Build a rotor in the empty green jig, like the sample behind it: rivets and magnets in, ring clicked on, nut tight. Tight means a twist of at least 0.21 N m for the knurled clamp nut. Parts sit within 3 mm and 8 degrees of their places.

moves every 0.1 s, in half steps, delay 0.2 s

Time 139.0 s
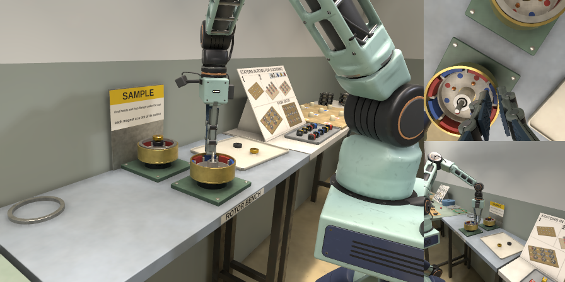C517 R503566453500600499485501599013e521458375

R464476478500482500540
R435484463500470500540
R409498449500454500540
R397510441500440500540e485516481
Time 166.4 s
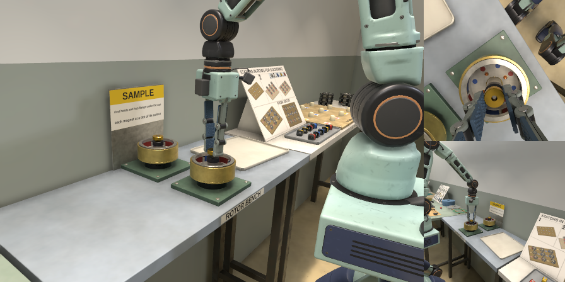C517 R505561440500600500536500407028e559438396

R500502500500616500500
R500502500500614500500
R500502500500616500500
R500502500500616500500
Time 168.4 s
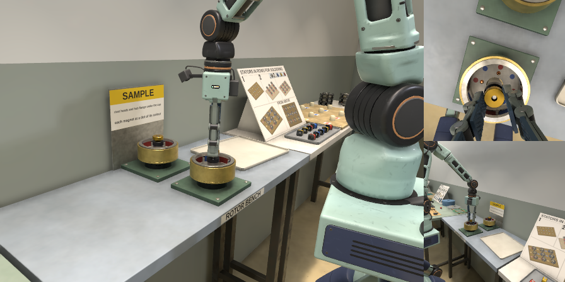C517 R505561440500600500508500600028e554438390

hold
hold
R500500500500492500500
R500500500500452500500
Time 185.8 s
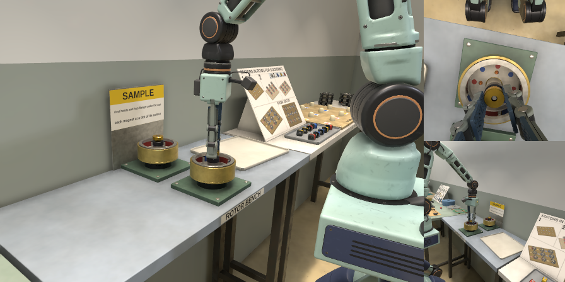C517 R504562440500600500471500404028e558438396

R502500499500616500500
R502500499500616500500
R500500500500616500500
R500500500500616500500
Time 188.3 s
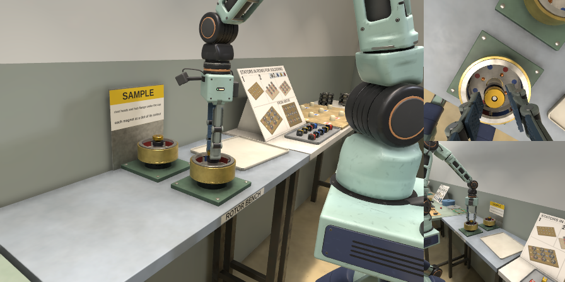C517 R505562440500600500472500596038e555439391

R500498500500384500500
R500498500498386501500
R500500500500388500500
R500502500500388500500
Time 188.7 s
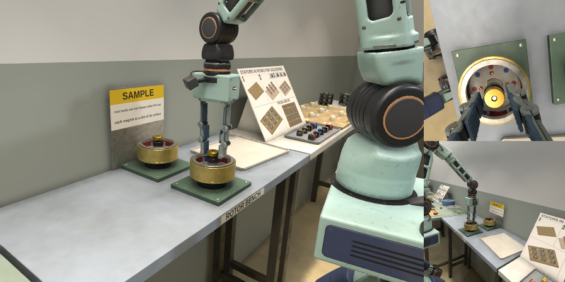C517 R505562440500600500409500542038e557438394

R500500500500388500500
R500500500500388500500
R500500500500390500500e497500499
R500500500500388500500
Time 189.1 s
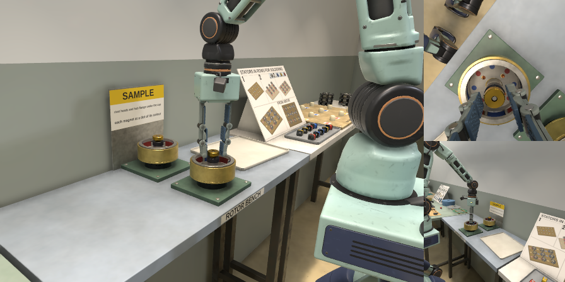C517 R505562440500600500409500459038e558438395

R500500500500386500500
R501500502500386500500
R500500500502386499500
R499500498502388499500
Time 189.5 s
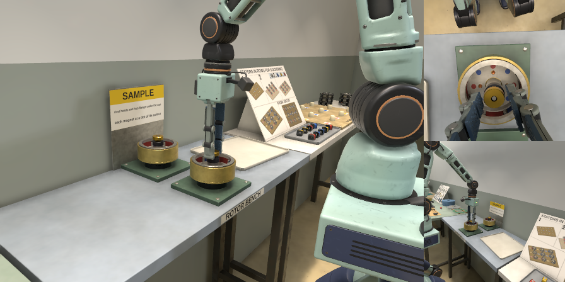C517 R505562440500600500470499405038e558438396

R499500498500386500500
R501500502500386500500
R501500502500388500500
R500500500500388500500
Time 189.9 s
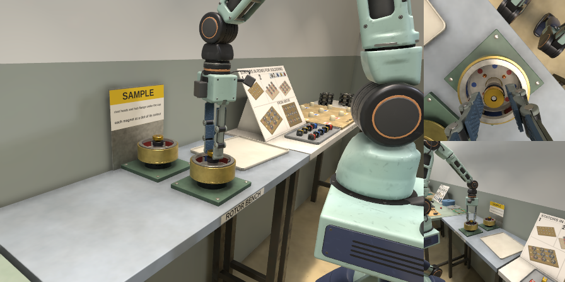C517 R504562440500600500553500415038e559438397

R500500500500386500500
R500500500500388500500
R500500500500396500480
R500500500500434500500
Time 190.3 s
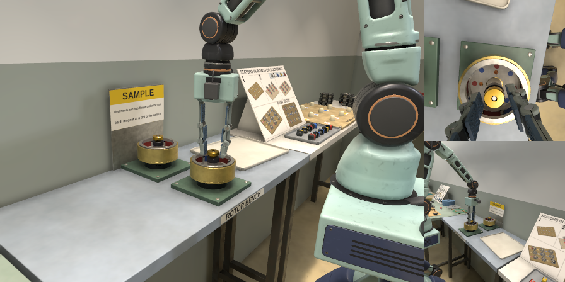C517 R505562440500600500599500484038e560438398

hold
hold
R500500500500500500500
hold
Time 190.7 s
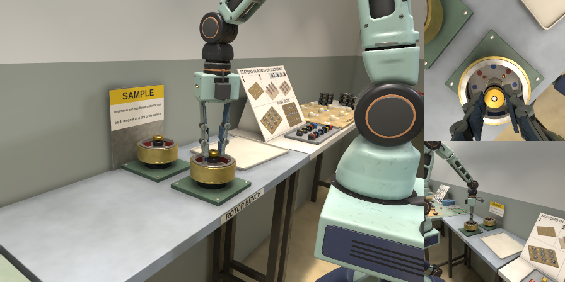C517 R505562440500600500594500534029e560438399

R500500500500508500500
R500500500500548500500
R500500500500590500500
R500500500500608500500
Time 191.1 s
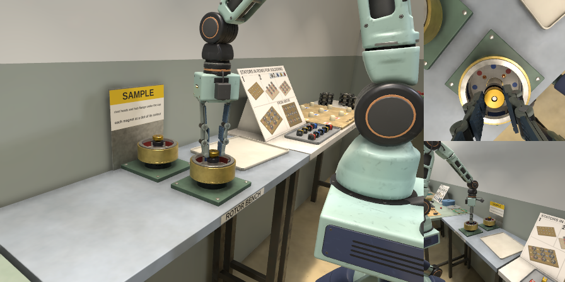C517 R505562440500600500595500532029e560438399

R500500500500610500500
R500500500500612500500
R500500500500612500500
R500500500500612500500
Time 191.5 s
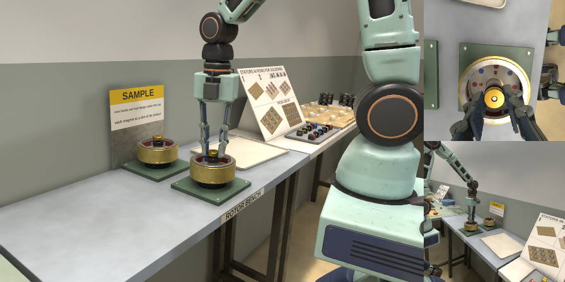C517 R505562440500600500592500460029e559438398

R500500500500612500500e493502490
R500500500500612500500
R500500500500610500500
R500500500500612500500
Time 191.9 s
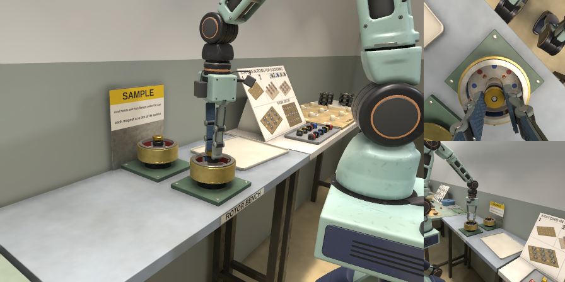C517 R505562440500600500520500402029e558438396

R500500500500610500500
R500500500500612500500
R500500500500614500500
R500500500500614500500
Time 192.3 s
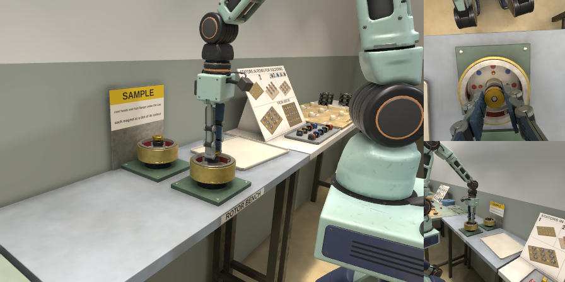C517 R505562440500600500449500414029e558438396

R500500500500612500500
R500500500500612500500
R500500500500612500500
R500500500500612500500
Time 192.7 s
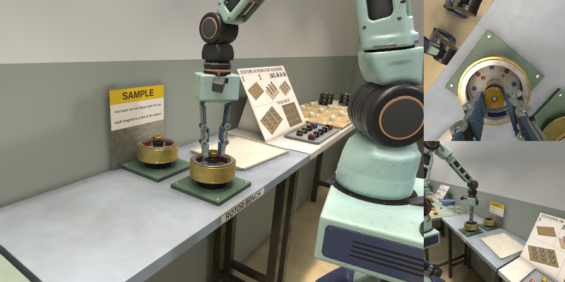C517 R505562440500600500402500481029e557438395

R500500500500606500500e491502487
R500500500500596500500
R500500500500578500500
R500500500500556500500
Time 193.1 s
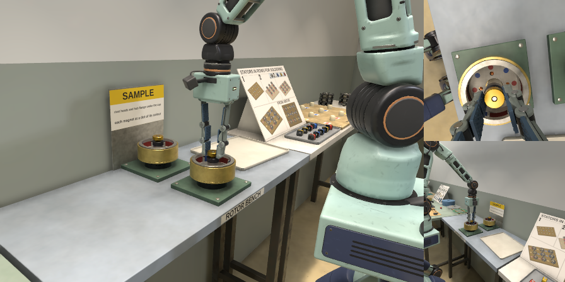C517 R505562440500600500421500561029e556438393

R500498500500536500500
R500498500500518500500
R500498500500508500500
hold
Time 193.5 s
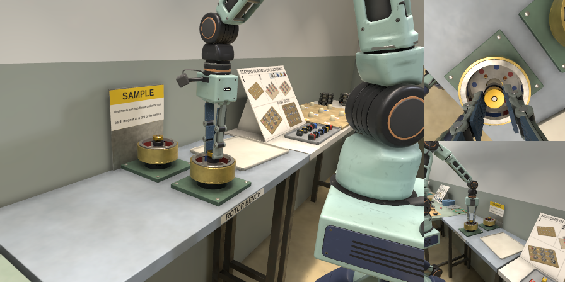C517 R505562440500600500453500588029e555439391

hold
hold
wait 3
R500498500500532500500
R500498500500558500500
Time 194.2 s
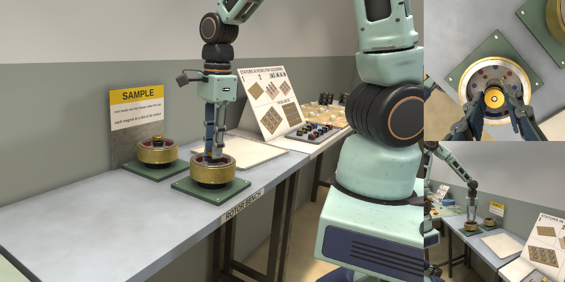C517 R505562440500600500456500590029e555439391

R500498500500546500500
hold
hold
hold
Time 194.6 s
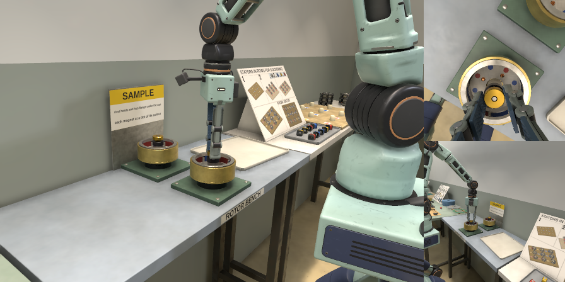C517 R504562440500600500481500598029e554439391

R500498500500532500500
R500498500500556500500
R500498500500540500500
R500498500500516500500
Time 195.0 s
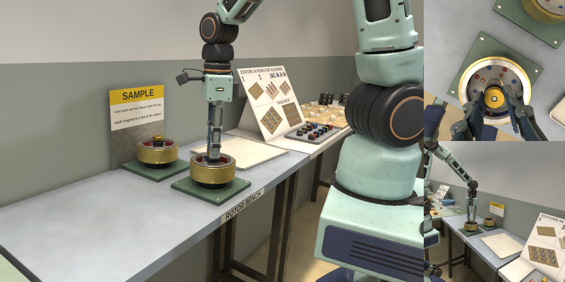C517 R505562440500600500492500600029e554439390

hold
hold
R500498500500502500515
R500498500500502500510
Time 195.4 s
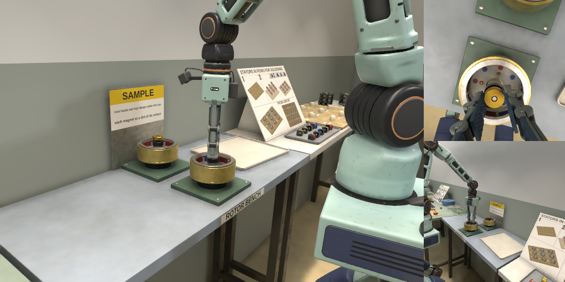C517 R505562440500600500509500600028e553439390

hold
hold
R500498500
R502488499
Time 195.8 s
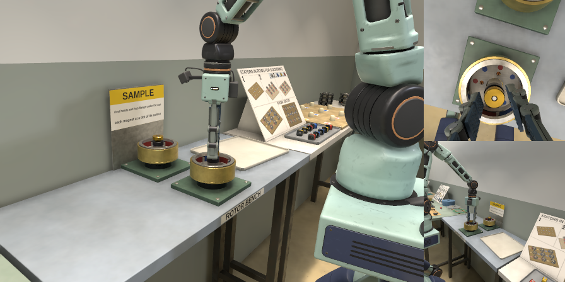C517 R505562440500600500510500600038e554439390

R502474499500500500540
R503450498500500500540
R509428496500500500540
R522414490499500498534
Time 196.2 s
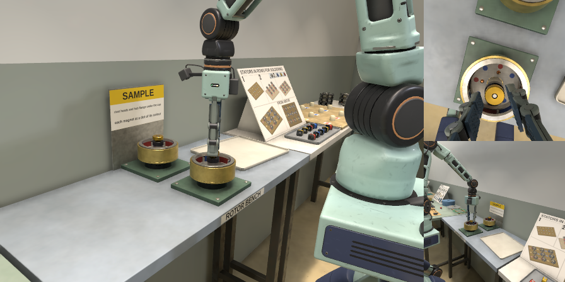C517 R505558440500600500510500600042e560437390

R532412486
R535426484
R530446488500500500500
R518474491
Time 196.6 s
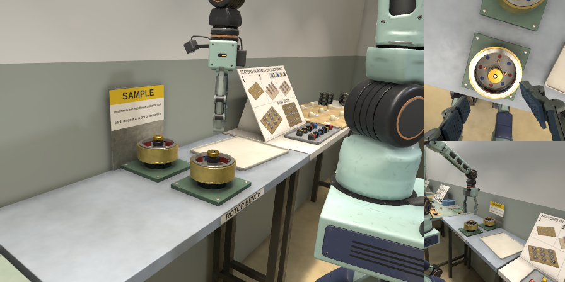C517 R509541438500600500510500600080e577435395

R510494493
R505502497
hold
hold
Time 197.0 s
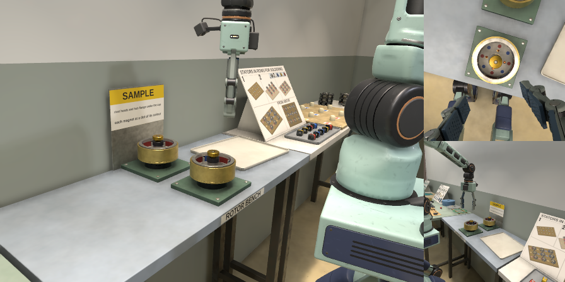C517 R513534436499600501510499599080e589436399

hold
hold
hold
R500502500
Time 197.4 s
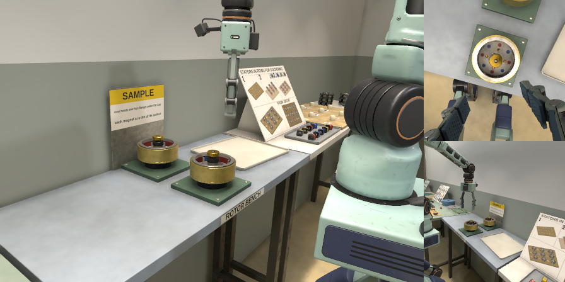C517 R514534436500600500510500600080e588436399

hold
hold
hold
hold
hold
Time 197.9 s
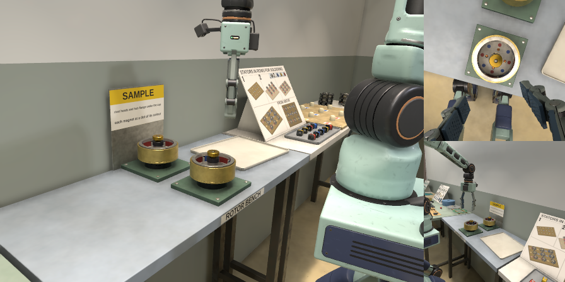C517 R514534436500600500510500600080e588436399

hold
hold
hold
hold
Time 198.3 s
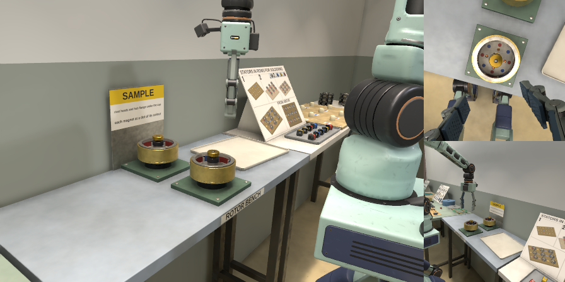C517 R514534436500600500510500600080e588436399

hold
hold
hold
hold
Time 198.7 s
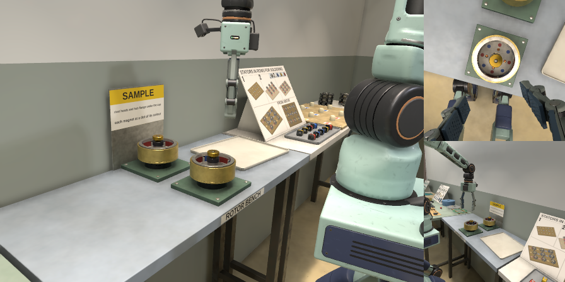C517 R514534436500600500510500600080e588436399

done
